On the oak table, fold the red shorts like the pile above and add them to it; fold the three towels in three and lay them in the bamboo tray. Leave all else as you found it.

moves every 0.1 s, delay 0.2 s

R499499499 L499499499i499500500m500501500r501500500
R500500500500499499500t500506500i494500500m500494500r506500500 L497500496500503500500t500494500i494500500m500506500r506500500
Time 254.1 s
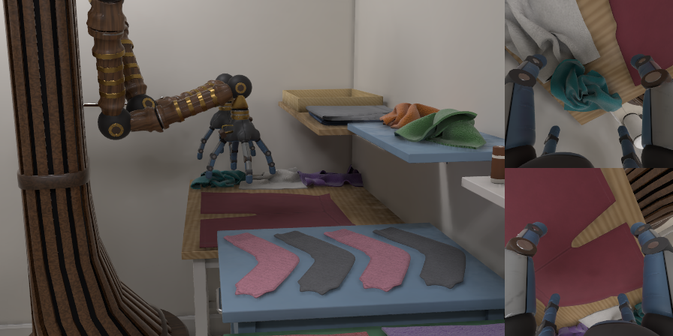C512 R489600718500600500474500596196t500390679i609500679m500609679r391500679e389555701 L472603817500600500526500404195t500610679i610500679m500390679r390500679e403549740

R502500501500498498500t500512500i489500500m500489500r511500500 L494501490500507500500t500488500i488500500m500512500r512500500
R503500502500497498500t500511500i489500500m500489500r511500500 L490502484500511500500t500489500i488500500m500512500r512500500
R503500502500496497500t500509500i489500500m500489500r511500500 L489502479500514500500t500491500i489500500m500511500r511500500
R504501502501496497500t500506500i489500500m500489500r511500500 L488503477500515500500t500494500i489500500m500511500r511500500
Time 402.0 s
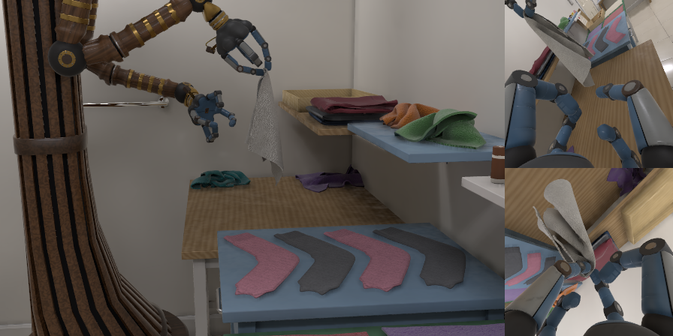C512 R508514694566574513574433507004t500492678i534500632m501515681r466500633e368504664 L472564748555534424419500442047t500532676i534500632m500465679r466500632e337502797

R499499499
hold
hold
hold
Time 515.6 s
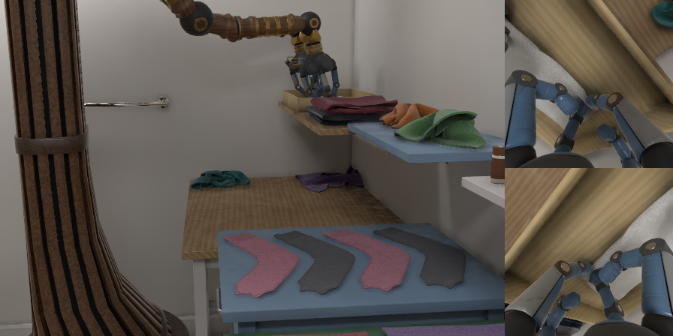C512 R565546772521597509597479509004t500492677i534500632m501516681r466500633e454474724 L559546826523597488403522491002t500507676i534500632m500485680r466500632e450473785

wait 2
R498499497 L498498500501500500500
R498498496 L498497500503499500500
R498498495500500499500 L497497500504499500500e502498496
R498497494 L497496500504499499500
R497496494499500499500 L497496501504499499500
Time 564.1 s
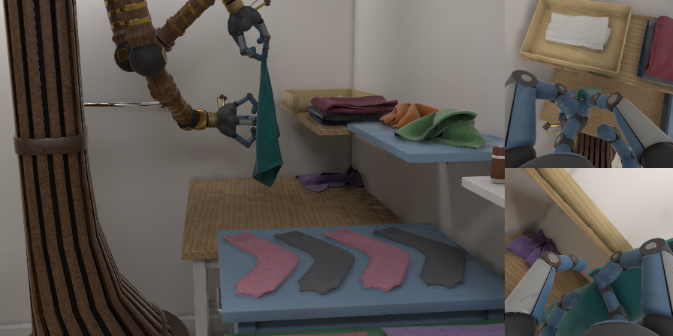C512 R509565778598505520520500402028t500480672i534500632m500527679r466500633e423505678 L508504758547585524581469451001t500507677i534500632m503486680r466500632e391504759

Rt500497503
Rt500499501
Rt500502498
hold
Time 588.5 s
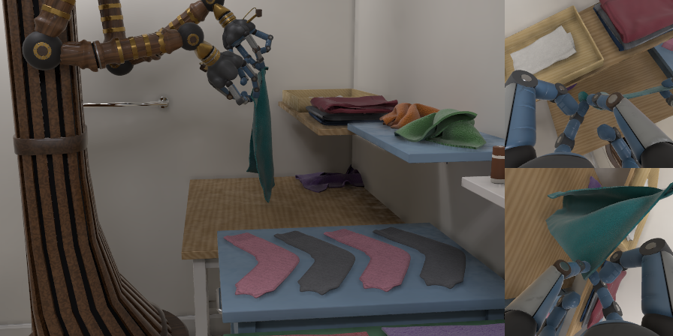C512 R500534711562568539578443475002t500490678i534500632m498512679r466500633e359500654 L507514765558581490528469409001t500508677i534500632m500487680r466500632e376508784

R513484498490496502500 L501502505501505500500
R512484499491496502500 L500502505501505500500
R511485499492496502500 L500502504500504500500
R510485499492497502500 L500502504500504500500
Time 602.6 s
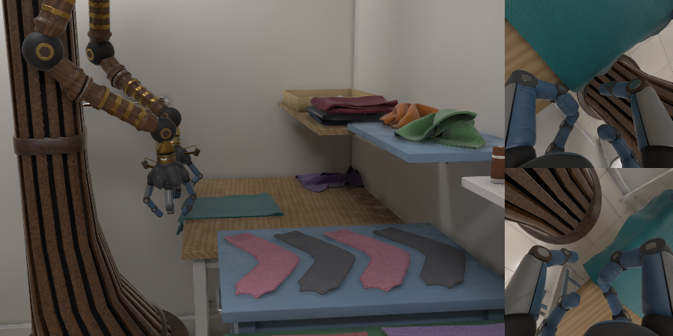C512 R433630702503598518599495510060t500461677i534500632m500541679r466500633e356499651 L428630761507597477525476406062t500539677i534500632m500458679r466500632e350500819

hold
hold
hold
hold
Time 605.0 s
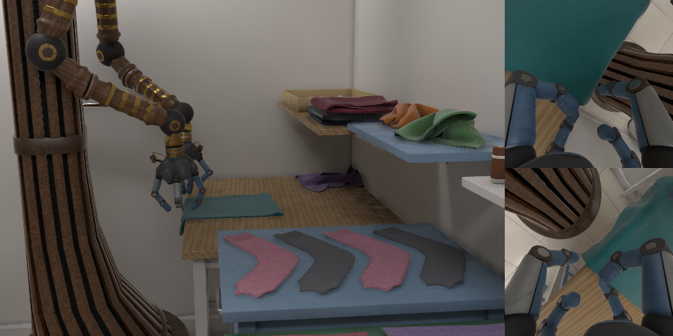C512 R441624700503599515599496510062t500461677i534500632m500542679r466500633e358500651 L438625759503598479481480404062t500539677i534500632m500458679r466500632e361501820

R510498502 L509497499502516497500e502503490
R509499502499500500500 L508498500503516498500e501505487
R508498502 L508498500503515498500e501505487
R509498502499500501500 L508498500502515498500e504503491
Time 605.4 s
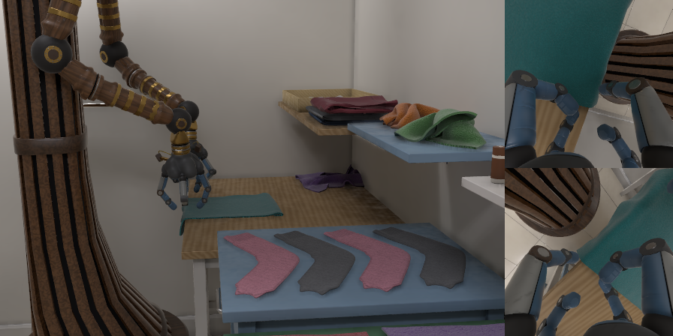C512 R445623701503599514599496510062t500461677i534500632m500542679r466500633e362501652 L442624759502598481457484411062t500539677i534500632m500458679r466500632e363502817

R509499502 L508498500502515498500
R509499502499500500500 L507498499502515498500e505502493
R508499503 L507499500502516497500e502503490
R507499503499500500500 L506499500502516497500e502503491
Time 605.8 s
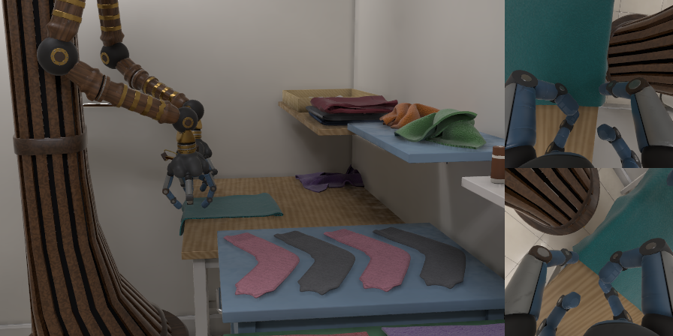C512 R449623702502599512599497510062t500461677i534500632m500542679r466500633e366502654 L446623759500599484438488423062t500539677i534500632m500458679r466500632e365503813

R506499502 L506499500503514498500e502503490
R507500503499500500500 L506500499503514498500e502504488
R508501504 L507500499502514498500e503503490
R508501504499500500500 L507500500502514498500
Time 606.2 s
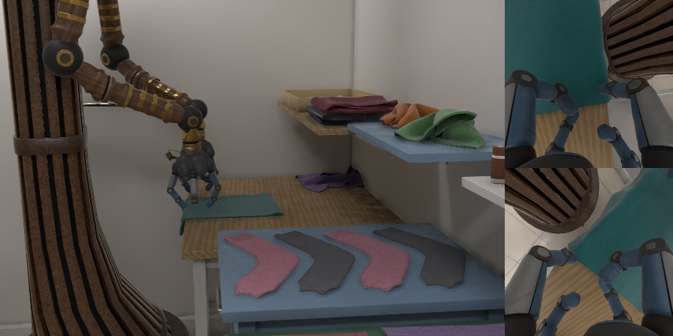C512 R453623703502599511599497510062t500461677i534500632m500542679r466500633e369504655 L449623759500599487421492439062t500539677i534500632m500458679r466500632e366504809

R507501503 L506501500502514498500e504502491
R507501504499500500500 L506501500502514498500e501502488
R506501504 L505501500502514498500e502502491
R505501504499500500500 L505501499502514498500
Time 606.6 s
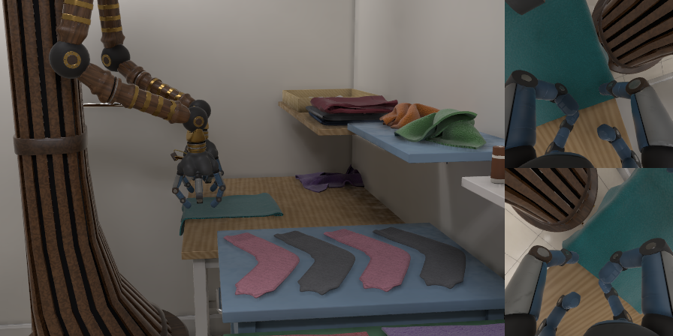C512 R457623705502600509599497510062t500461677i534500632m500542679r466500633e373505656 L452624760501599489409496458062t500539677i534500632m500458679r466500632e368505805

R505501503499500500500 L504501500502513498500
R505501503499500500500 L503500500502513497500e501501496
R502501502 L502500500502514497500
R500500501499500500500 L501500499502513498500e500501495
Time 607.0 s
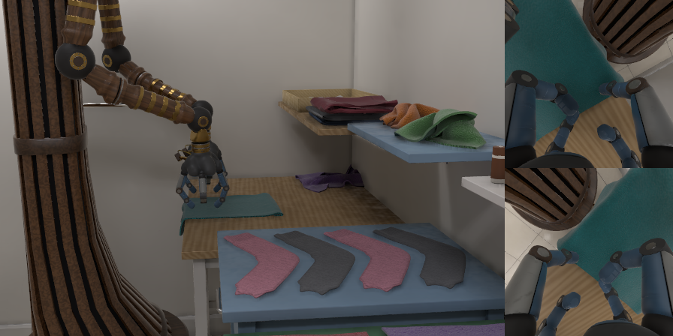C512 R459624706501600508599498510062t500461677i534500632m500542679r466500633e376506658 L454625760502600492402500478062t500539677i534500632m500458679r466500632e369506803

R500500500 L500500499501508499500
hold
L499499500
hold
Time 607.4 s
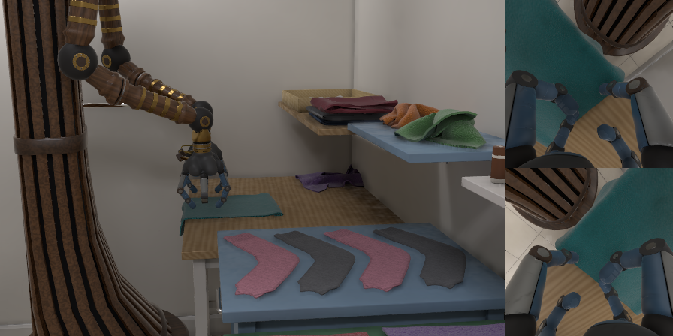C512 R459624707501600507599498510062t500461677i534500632m500542679r466500633e377506658 L455625760503600493400502490062t500539677i534500632m500458679r466500632e369506802

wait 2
R500504500 L499504500
R500508500500500501500 L499509501
R500511500 L500512502
R501513499 L500513503
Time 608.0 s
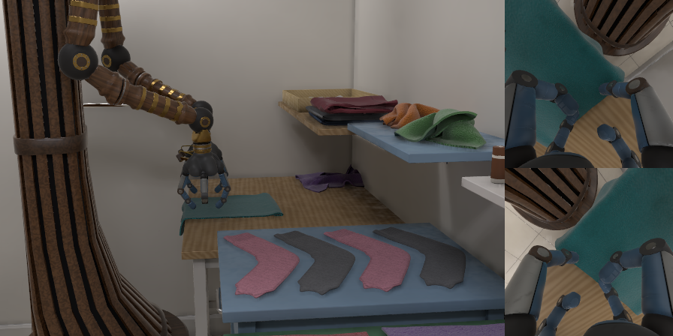C512 R460626707501600507599498510062t500461677i534500632m500542679r466500633e378506658 L454626760503600493400502490062t500539677i534500632m500458679r466500632e369506801

R500512499 L500512502
R500509499 L499509501
R500505500 L499505501
hold
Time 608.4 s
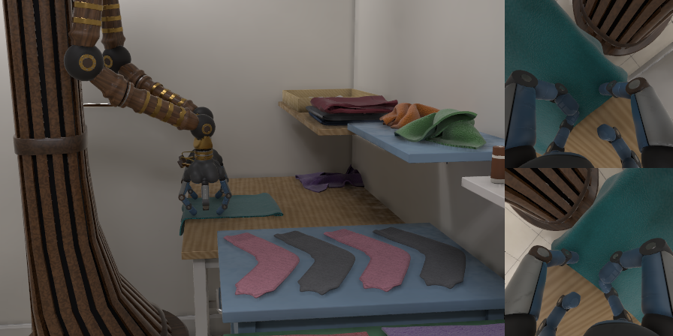C512 R460631707500600507599499510062t500461677i534500632m500542679r466500633e382507659 L455632761502600493400502490062t500539677i534500632m500458679r466500632e370507798

R498502499t500499500
hold
hold
hold
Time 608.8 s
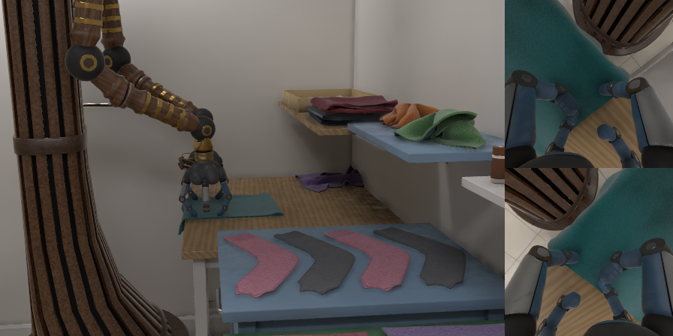C512 R460631707501600507599498510061t500461677i534500632m500541678r466500633e382507659 L455632761503600493401502490061t500539677i534500632m500458678r466500632e370507797

hold
hold
hold
Rt500500501
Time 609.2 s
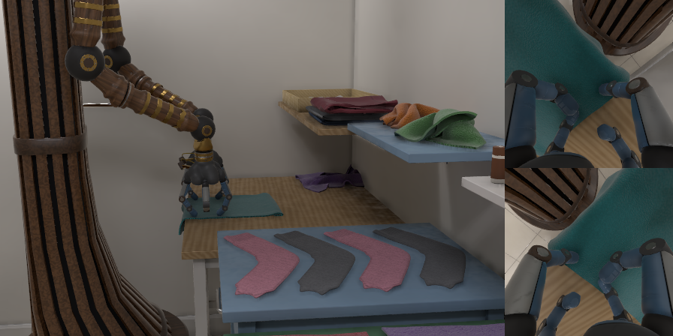C512 R460631707501600507599498510061t500461676i534500632m500541678r466500633e382507659 L455632761502600493401502490061t500539677i534500632m501458678r466500632e370507797

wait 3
R498503499
R498504500 L499503501
hold
R498504499
hold
hold
Lt500489501m499506501
Lt500495505
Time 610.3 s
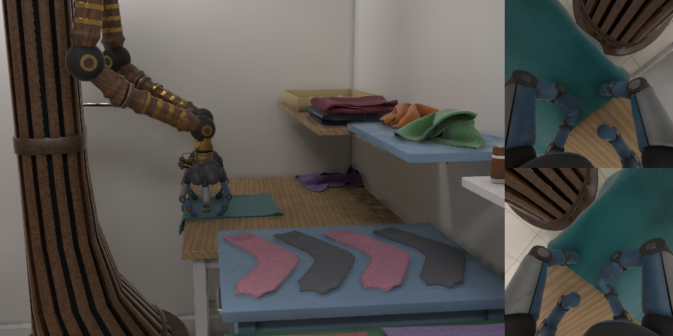C512 R460631707501600507599498510060t500461677i534500632m500541678r466500633e382507660 L455632761503600493401502490061t500539677i534500632m501458678r466500632e370507797

Lt500495505m499506501
Lt500495504m500507501
Lt500495504m500507501
Lt500492502m500507501
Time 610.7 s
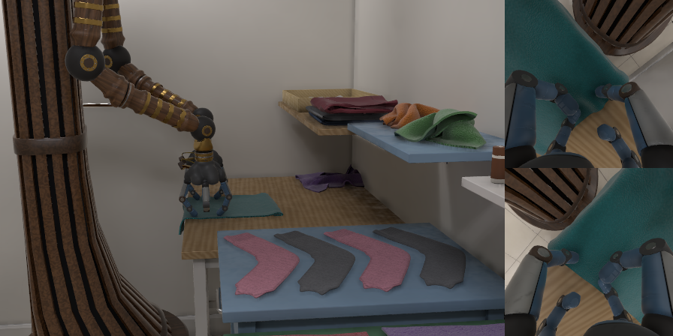C512 R460631707501600507599498510060t500462677i534500632m500541678r466500633e382507660 L455631761502600493400501490046t500529680i534500632m500464680r466500632e370507797

Lt500488499m500507501
Lt500485496m500507500
Lt500484494m500507500
Lm500507500
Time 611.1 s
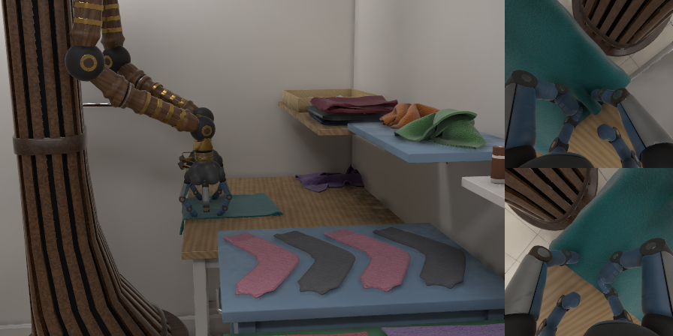C512 R460631707501600507599498510060t500462677i534500632m500541678r466500633e382507660 L455631761502600493401501490023t500514679i534500632m500472681r466500632e370507797

Lm499507500
Lm499507500
Lm499507500
Rt500505505m500494501 Lm499507500
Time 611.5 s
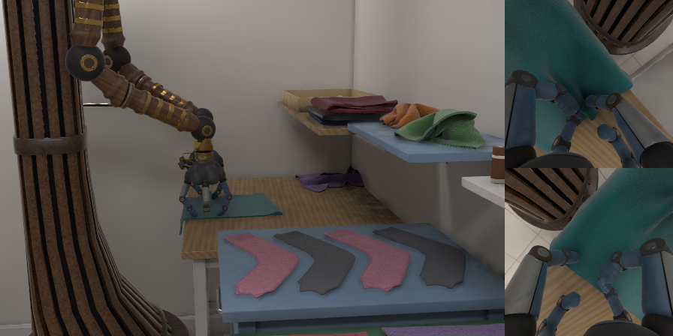C512 R461631707501600507599499510060t500461677i534500632m500541678r466500633e382507660 L456631761504600493401503490006t500505676i534500632m501479680r466500632e370507798

Lm499508499
Rt500505505m500494501 Lm499509497
Rt500505504m500493501 Lm499510496
Rt500507502m500493501 Lm499511496
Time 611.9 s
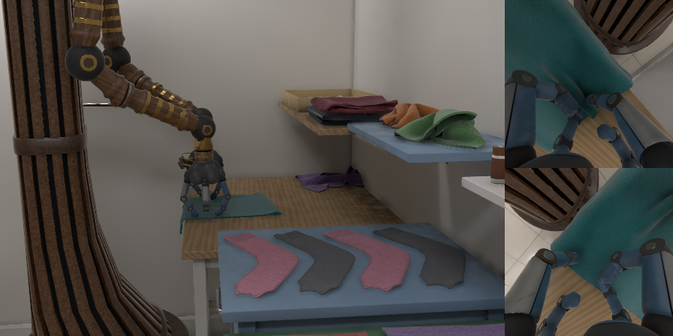C512 R460631707500600507599500510052t500466680i534500632m500537679r466500633e382507660 L456631761504600493401503490005t500507677i534500632m501482681r466500632e370507798

Rt500510500m500493501 Lm499510496
Rt500514498m500493500 Lm499510496
Rt500515496m500493500 Lm499511495
Rt500516495m500493500
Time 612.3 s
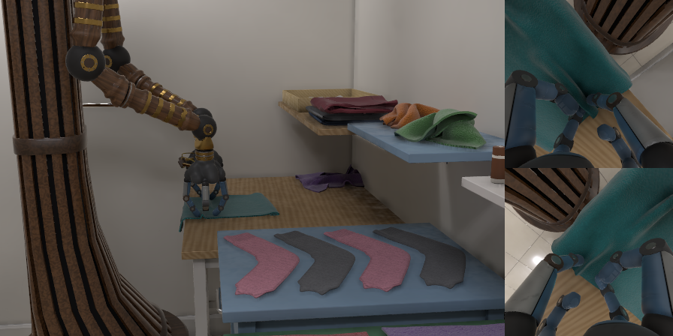C512 R460631707499600507599501510032t500478681i534500632m500529680r466500633e382507660 L455631761504600493401503490004t500508677i534500632m501484680r466500632e370507798

Rt500513495m500493500
Rm500493500
Rm500493500
Rm500493500
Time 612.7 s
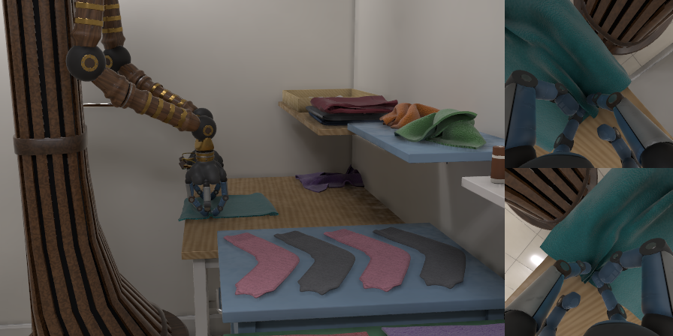C512 R461631707501600507599498510007t500494676i534500632m500521679r466500633e382507660 L456631761504600493401503490003t500508677i534500632m501485680r466500632e370507798

Rm500493499
Rm500493499
Rm500492498
Rm500491498
Rm500491497
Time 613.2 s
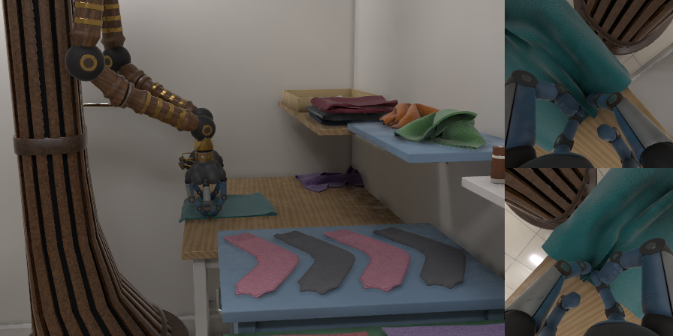C512 R461631707502600507599497510005t500492677i534500632m500517680r466500633e382507659 L456631761504600493401503490004t500508677i534500632m501485680r466500632e370507798

Rm500490496
Rm500489496
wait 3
Rt500492501m500506501
Rt500488502
Rt500488502m500507501
Rt500488502m500507500
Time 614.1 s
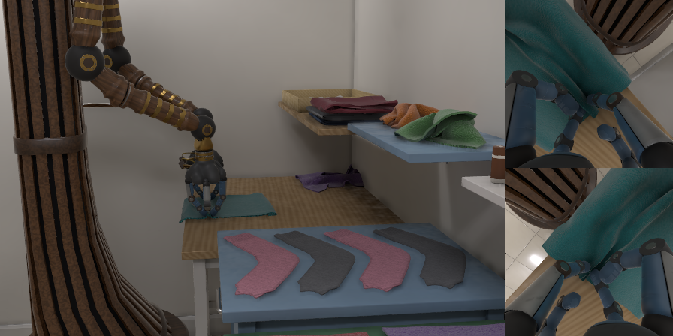C512 R461631707502600507599497510009t500488678i534500632m500516680r466500633e382507659 L456631761504600493401503490004t500508677i534500632m501485680r466500632e370507798

Rt500488501
Rt500488501m499507500
Rt500490501m499507500
Rt500495499
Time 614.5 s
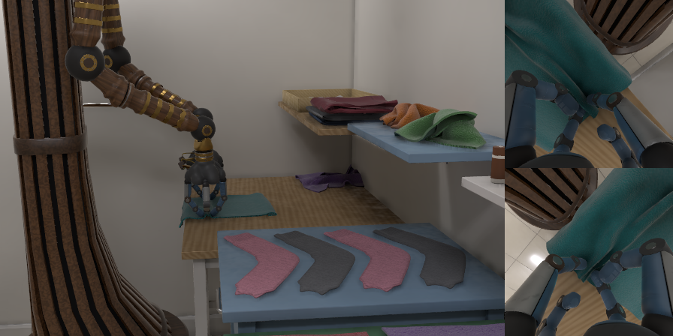C512 R461632707501600507599498510021t500478677i534500632m501519678r466500633e382507660 L456631761504600493401503490004t500508677i534500632m501485680r466500632e370507798

Rm499509502
Rt500497501m499510503
Rm499510503
Rt500497502
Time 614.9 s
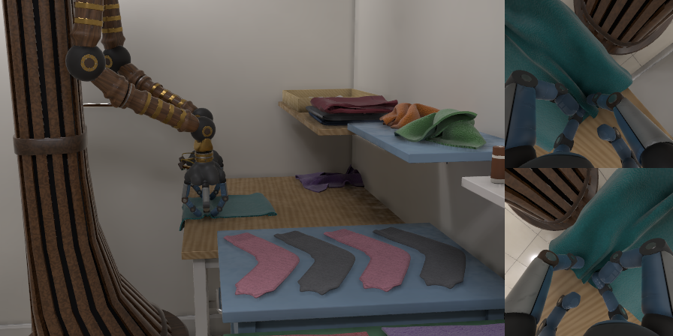C512 R460632707501600507599499510029t500474675i534500632m501522676r466500633e382507660 L456631761504600493401503490004t500508677i534500632m501485680r466500632e370507798

hold
L497502501
L497497500
L499492500
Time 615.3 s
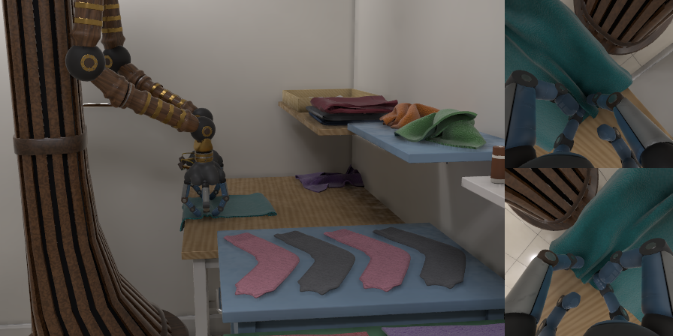C512 R460632707501600507599499510033t500474675i534500632m500526676r466500633e382507660 L455631761504600493401503490004t500508677i534500632m501485680r466500632e370507798

L500488499500500501500
L500489499
L499495499
L499499499
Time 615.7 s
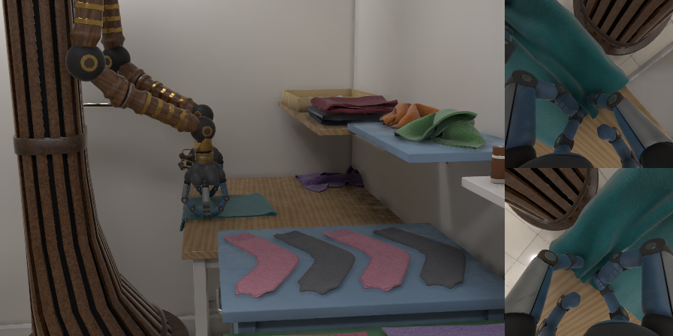C512 R460632707501600507599499510033t500474675i534500632m500526676r466500633e382507660 L455627761502600493400502490003t500508678i534500632m501485680r466500632e369506800

hold
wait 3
Rt500507502m500493500
Rt500506504
Rt500506504
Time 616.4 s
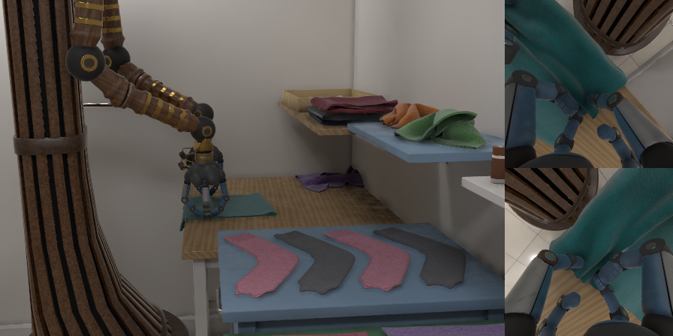C512 R460632707501600507599499510033t500474675i534500632m500526676r466500633e382507660 L455627761502600493400502490003t500508678i534500632m501485680r466500632e369506800

Rt500506503m500493500
Rt500509500m500493500
Rt500512497m500493500
Rt500509497m500493499
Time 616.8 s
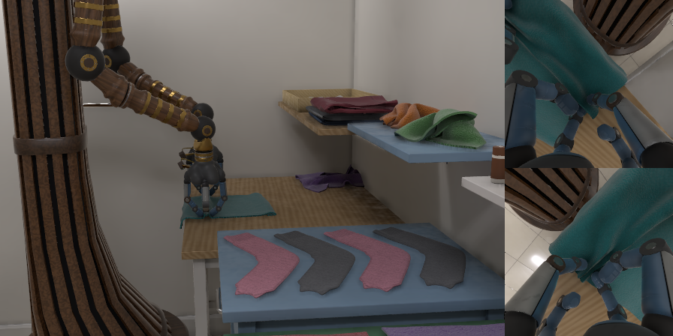C512 R460631707500600507599499510014t500485678i534500632m500518677r466500633e382507660 L455627761502600493400502490003t500508678i534500632m501485680r466500632e369506800

Rm500493499
hold
Rm500493499
Rm500493499
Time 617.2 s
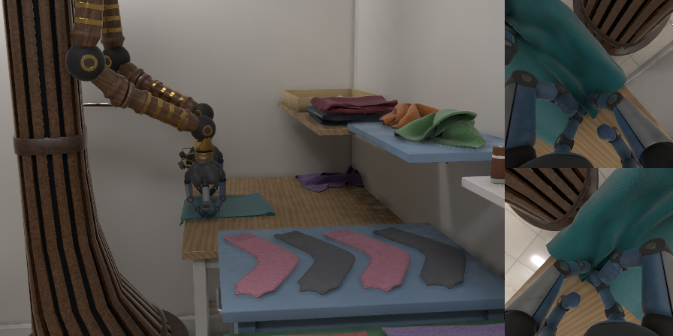C512 R461631707501600507599499510005t500490678i534500632m500514679r466500633e382507660 L455627761502600493400502490003t500508678i534500632m501485680r466500632e369506800

Rm500492498
Rm500491497
hold
R498503499 L500499499
R499499499 L500497500
R500492500500500500500 L500493500
R501484500500500499500 L501488501500500499500
R503478501500500498500 L503484501e498497510
